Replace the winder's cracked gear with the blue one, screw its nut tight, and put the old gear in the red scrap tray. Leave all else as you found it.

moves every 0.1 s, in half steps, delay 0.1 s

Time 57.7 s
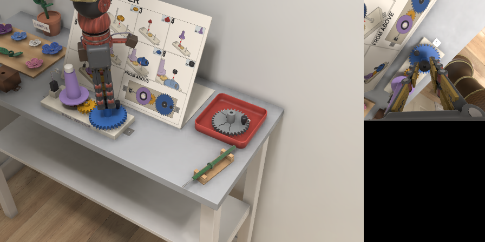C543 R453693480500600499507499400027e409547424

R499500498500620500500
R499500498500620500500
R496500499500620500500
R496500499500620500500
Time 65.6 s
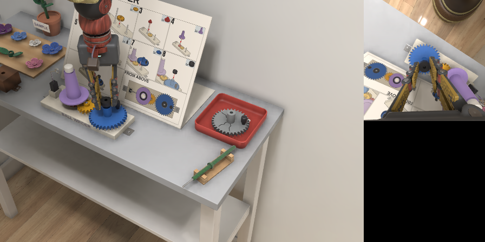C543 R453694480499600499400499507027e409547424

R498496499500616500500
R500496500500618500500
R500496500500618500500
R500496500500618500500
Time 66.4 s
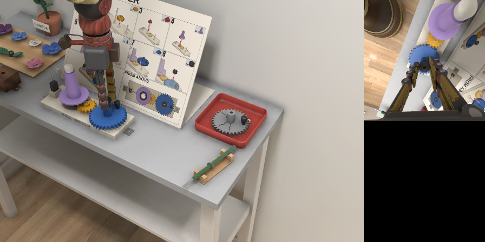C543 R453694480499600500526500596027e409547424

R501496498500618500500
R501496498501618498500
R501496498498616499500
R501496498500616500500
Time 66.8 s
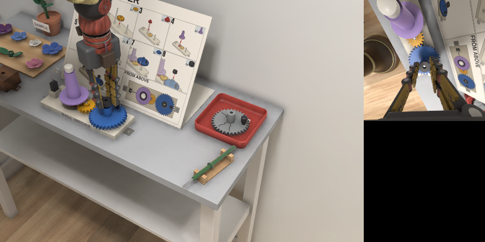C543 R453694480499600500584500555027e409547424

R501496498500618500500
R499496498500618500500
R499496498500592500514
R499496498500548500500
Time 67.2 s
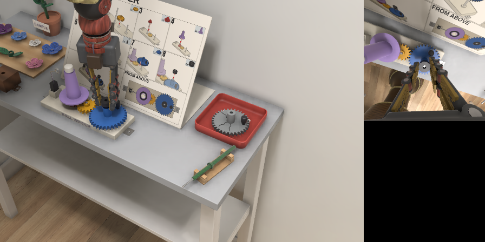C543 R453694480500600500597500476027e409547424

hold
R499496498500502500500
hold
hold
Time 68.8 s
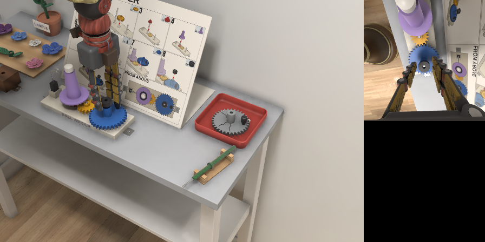C543 R453694480500600499547501588041e409547424

R498496499500382500500
R499496498500382500500
R499496498499384502500
R499498498499384502500
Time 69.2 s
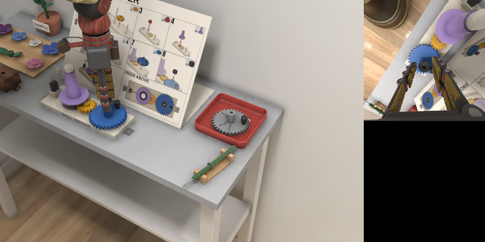C543 R453694480500600499476501597041e409547424

R500498500500384500500
R499496498500382500500
R499496498500382500500
R499496498502382501500
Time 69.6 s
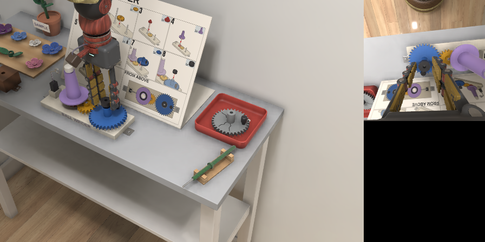C543 R453694480500600499412500548041e409548424

R498498499502384501500
R498496499500384500500
R498496499500382500500
R499496498500382500500
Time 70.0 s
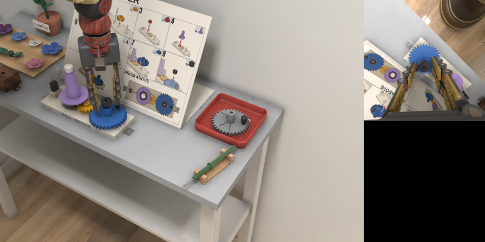C543 R453694480499600499405499468041e409548424

R499498498500408500500
R499496498500452500500
hold
hold
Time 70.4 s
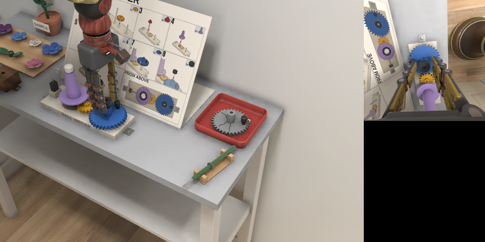C543 R453694480499600499442499418041e409548424

hold
hold
R498498499500500500477
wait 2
Re506496510
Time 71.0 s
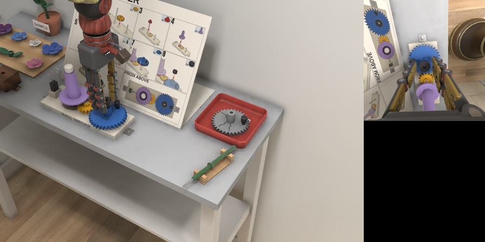C543 R453694480499600499442499418041e409548424

hold
hold
hold
hold
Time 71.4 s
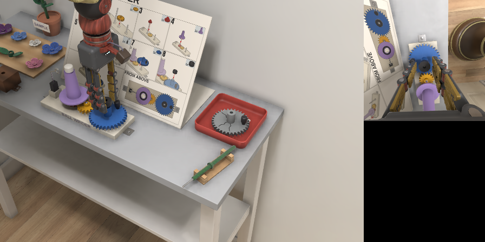C543 R453694480499600499442499418039e410547424

hold
hold
hold
hold
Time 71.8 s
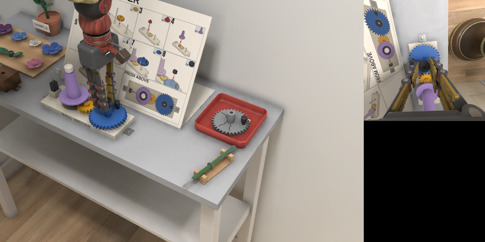C543 R453694480499600499442499418027e410547424

R499496498501508498500
R499496498501546498500
R501496498500588500500
R501496498500612500500
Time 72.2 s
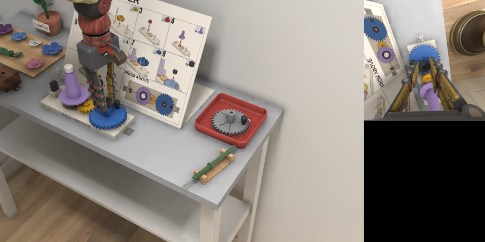C543 R453694480500600499427499432027e409547424

R499496498500618500500
R499496498501618498500
R499496498500618500500
R499496498500616500500
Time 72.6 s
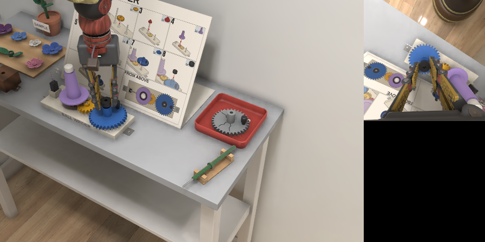C543 R453694480499600499400499507027e409547424

R499496498500616500500
R499496498500616500500
R499496498500618500500
R499496498498618499500
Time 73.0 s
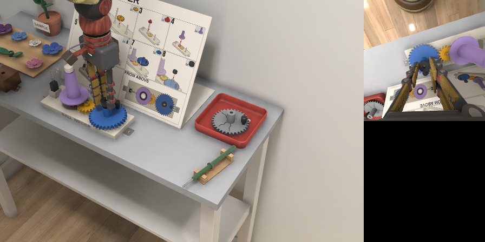C543 R453694480499600500446500584027e410547424

R498496499498618499500
R498496499500618500500
R498496499500618500500
R498496499500616500500
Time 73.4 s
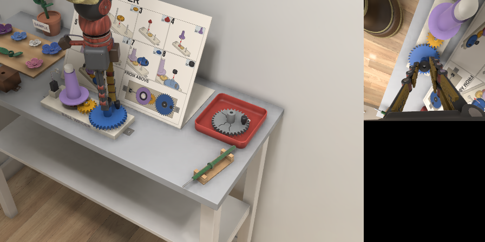C543 R453694480499600500516500599027e409547424

R498496499500616500500
R498496499500618500500
R498496499500618500500
R498496499500618500500
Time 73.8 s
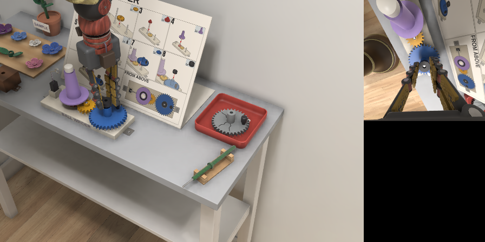C543 R453694480500600500589500546027e409547424

R498496499500618500500
R498496499500618500500
R498496499500610500514
R500496500500570500500
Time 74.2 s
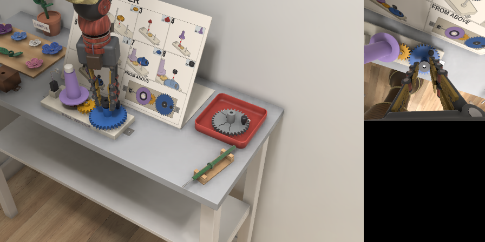C543 R453694480500600500597500476027e409547424

R500496500500528500500
hold
hold
hold
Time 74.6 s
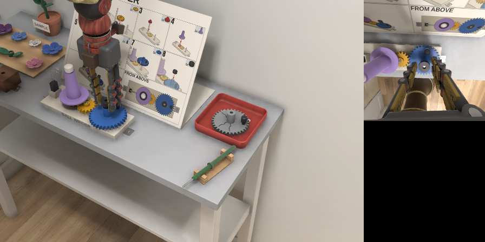C543 R453694480500600500590500455041e409547424

R497498497500492500500
R497498497500454500500
R499496498500412500500
R499496498500388500500
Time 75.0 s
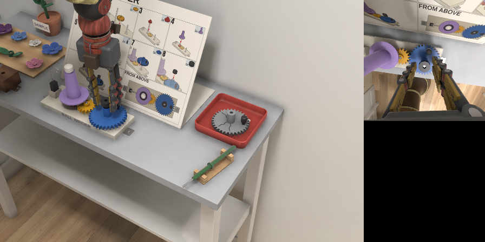C543 R453694480500600500597500475041e409547424

R499496498500384500500
R498498499500382500500
R500496500500382500500
R499496498500382500500
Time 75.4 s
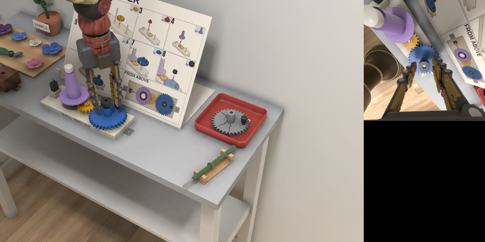C543 R453694480500600500584500554041e409547424

R499496498500384500500
R499496498499384502500
R498498499499382502500
R498498499500382500500
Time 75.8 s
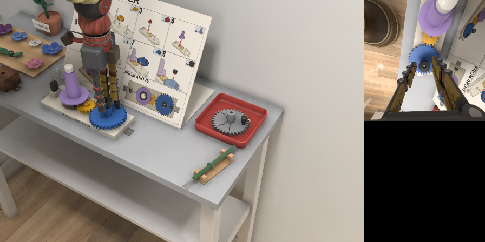C543 R453694480499600499507501600041e410547424

R499498498500384500500
R499496498500384500500
R499496498500382500500
R498496499502382501500
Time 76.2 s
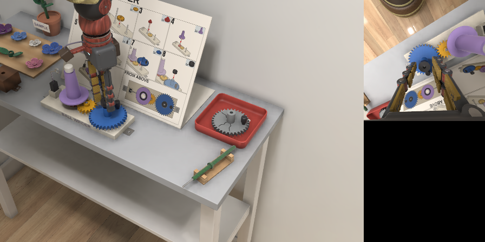C543 R453694480500600499439500579041e409547424

R498496499500384500500
R501496498500384500500
R499496498500382500500
R499496498500382500500
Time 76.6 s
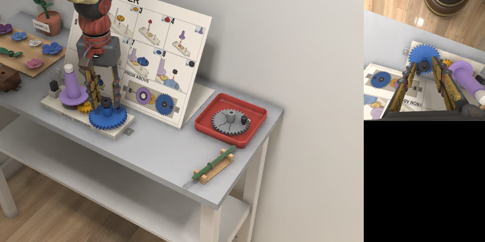C543 R453694480500600499400500509041e409547424

R498498499500390500500
R498498499500430500500
R498498499500472500500
R499496498
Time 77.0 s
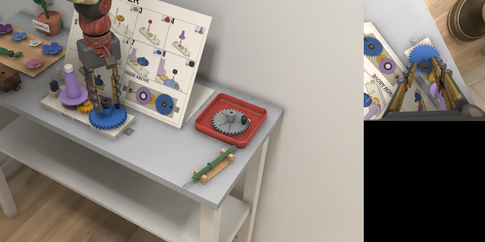C543 R453694480500600499414499448041e409548424

R499496498500500500477
hold
hold
hold
hold
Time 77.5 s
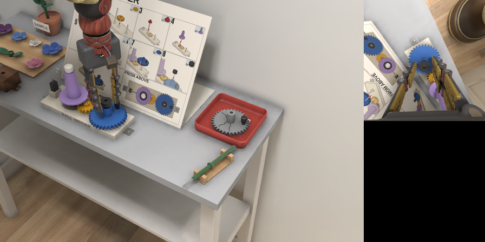C543 R453694480499600499414499448039e409547424

hold
hold
hold
R499496498500508500500
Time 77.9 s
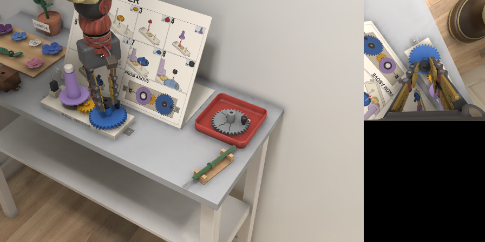C543 R453694480500600499414499448028e409547424

R499496498500544500500
R499496498500586500500
R499496498500610500500
R498496499500614500500
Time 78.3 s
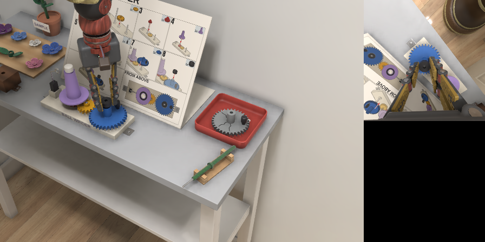C543 R453694480499600499403499476027e409547424

R498496499500614500500
R498496499500614500500
R498496499500614500500
R498496499501614498500
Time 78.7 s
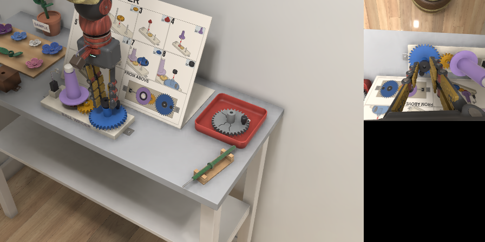C543 R453694480499600499421500562027e410548424

R498496499501616498500
R498496499500616500500
R498496499500614500500
R498496499500614500500
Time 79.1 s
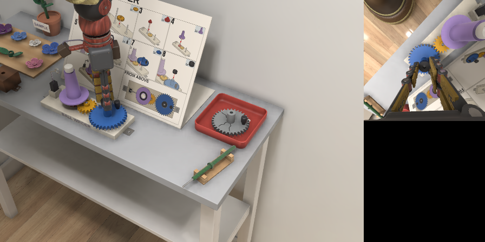C543 R453694480499600500491500600027e409547424

R498496499500614500500
R500496500500616500500
R500496500500614500500
R500496500500614500500
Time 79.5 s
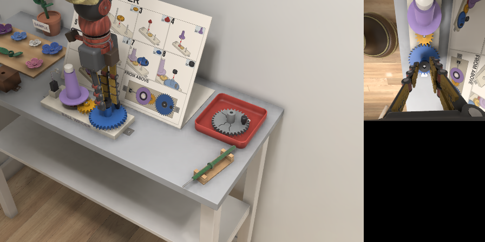C543 R453694480500600500558500582027e409547424

R500496500500614500500
R500496500500614500500
R500496500500604500500
R500496500500590500500
